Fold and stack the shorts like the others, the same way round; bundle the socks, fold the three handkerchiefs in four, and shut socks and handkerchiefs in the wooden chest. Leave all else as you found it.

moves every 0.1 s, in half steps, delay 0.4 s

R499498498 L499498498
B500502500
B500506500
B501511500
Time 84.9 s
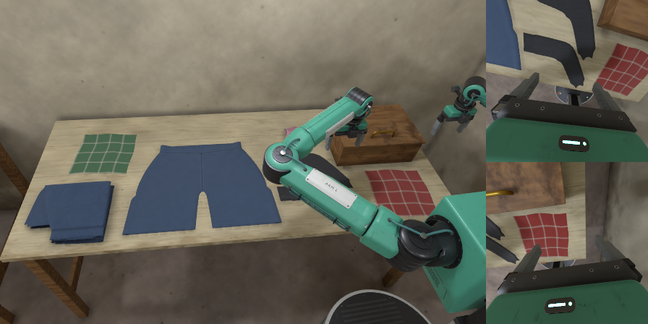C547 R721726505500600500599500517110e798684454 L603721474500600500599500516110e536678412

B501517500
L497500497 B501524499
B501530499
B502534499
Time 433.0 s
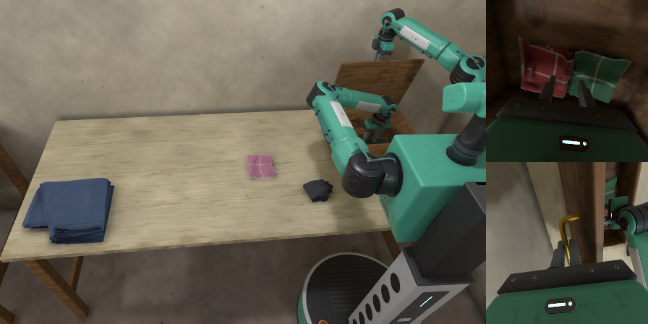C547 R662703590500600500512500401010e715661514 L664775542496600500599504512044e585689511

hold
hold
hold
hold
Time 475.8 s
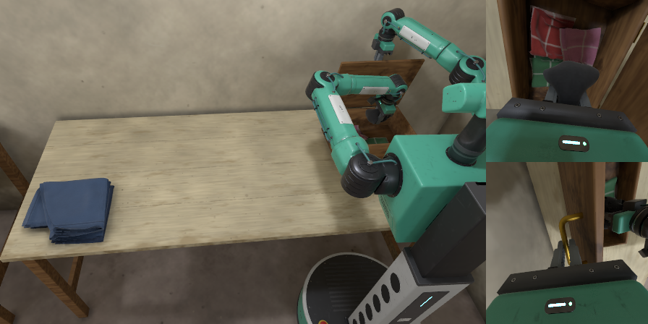C547 R662703590500600500511499401010e715661514 L669751553497599516486483598029e589680511

L526530522
L524532519
L521534516
L518538514
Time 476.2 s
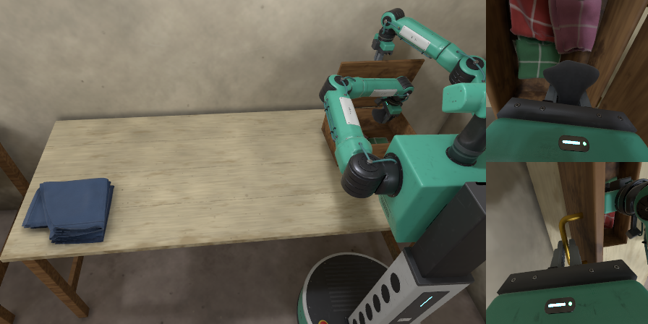C547 R662703590500600500512499401010e715661514 L679757562497598520488480597029e600685512

L515540511
L509542507
L506540504
L503524501
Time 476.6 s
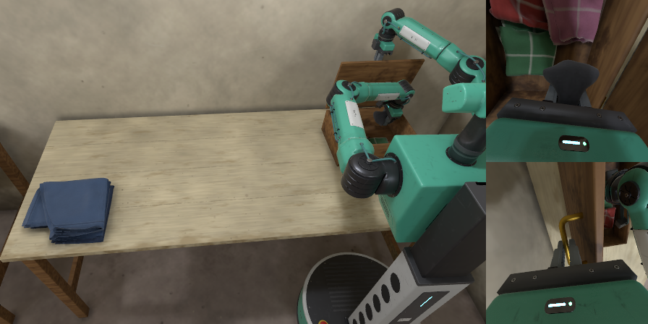C547 R662703590500600500512499401010e715661514 L684764566497598520488480597029e606690511

hold
hold
hold
hold
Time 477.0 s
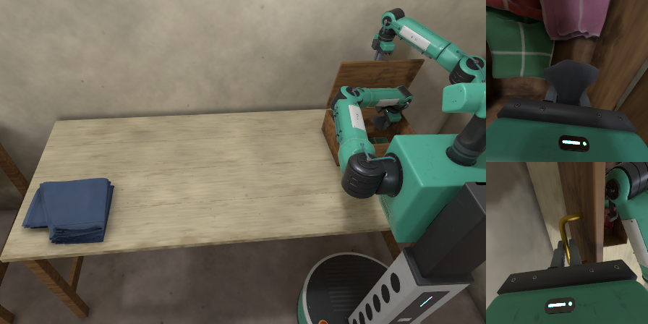C547 R662703590500600500512499401010e715661514 L686774568497598520488480597029e611697511

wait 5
L500510500
L501522502
L501526502
L500524504
L497526503
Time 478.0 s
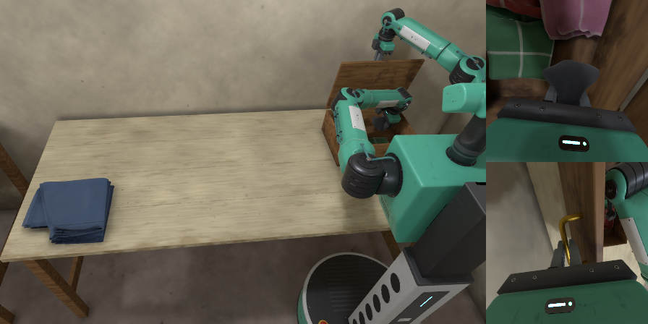C547 R662703590500600500512500401010e715661514 L686774568497598521488479597029e611696511

L497526503
L500524504
L501522504
L500512500
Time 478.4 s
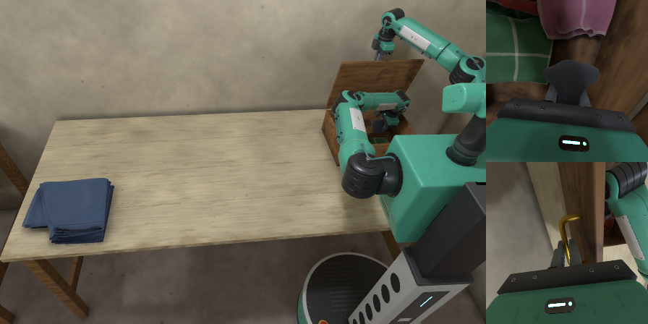C547 R662703590500600500512500401010e715661514 L687780569498598520488479597029e613700510

L499502498
hold
hold
L501496497500500500507
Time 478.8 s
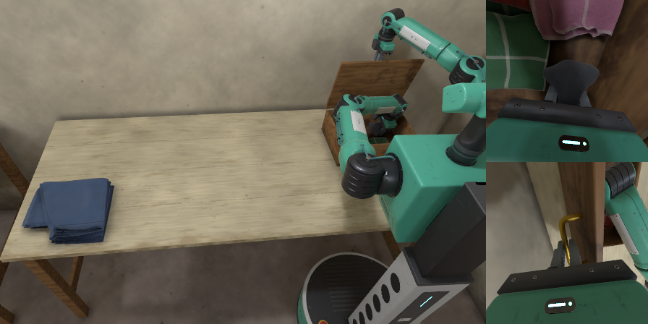C547 R662703590500600500512499401010e715661514 L687786571497598520488480597029e615704509

hold
hold
L499496496500500500497
hold
hold
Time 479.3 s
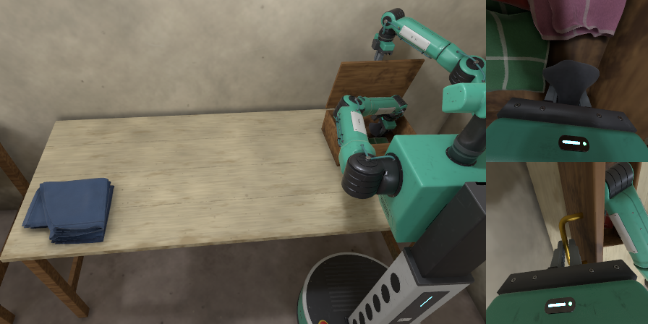C547 R662703590500600500512500401010e715661514 L687786571497598520488480597036e615704509

hold
hold
L499496498500500500509
hold
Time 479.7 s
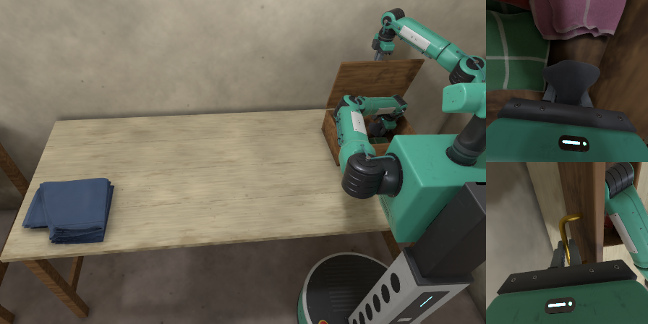C547 R662703590500600500512500401010e715661514 L687786571497598520488480597034e615704509

L499496498502500499509
L499494498
L499494498500500500507
L501494497
L500494496500500500507
L499494496
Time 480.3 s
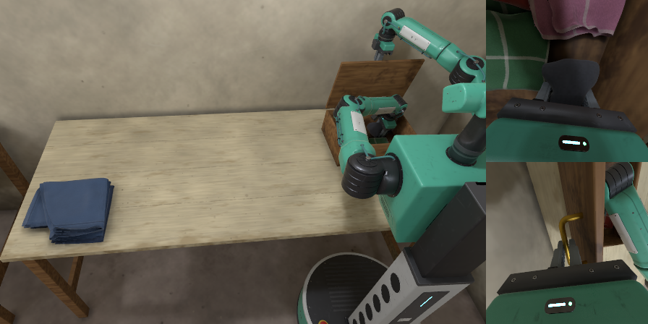C547 R662703590500600500512500401010e715661514 L687786571498598520488479597051e615704509

L499494498500500500508
L499494498
L499494498501500502508
L499494496
